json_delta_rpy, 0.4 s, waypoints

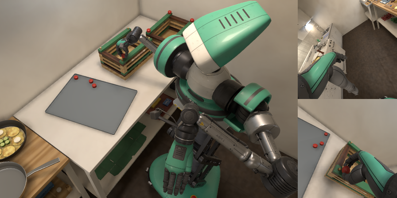R 21 -618 198, 0 0 -100, 19 -98 0, 19, tips 15 29 124, 24 62 125, 6 64 125, -10 43 56, -22 42 51. L 409 198 450, 0 1 -100, -87 -50 0, 96, tips 15 12 123, 21 -106 124, 4 -106 125, -13 -107 122, -28 -104 102. Base. Camera 674 420 1244, -40 -49 -77, -76 65 -3

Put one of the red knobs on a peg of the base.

{"right": {"position": {"x": 7.1, "y": 0.8, "z": -0.9}, "rotation": {"roll": 0.0, "pitch": 0.0, "yaw": -0.1}, "grip": 0.04, "thumb": {"thumb_x": 1.0, "thumb_y": 11.5, "thumb_z": -3.0}, "index": {"index_x": -0.9, "index_y": -5.2, "index_z": -1.4}, "middle": {"middle_x": -0.4, "middle_y": -7.0, "middle_z": -2.9}, "ring": {"ring_x": -0.1, "ring_y": 0.3, "ring_z": -0.1}, "little": {"little_x": 0.5, "little_y": -0.5, "little_z": 0.5}}, "left": {"position": {"x": -0.1, "y": 0.0, "z": 0.0}}}
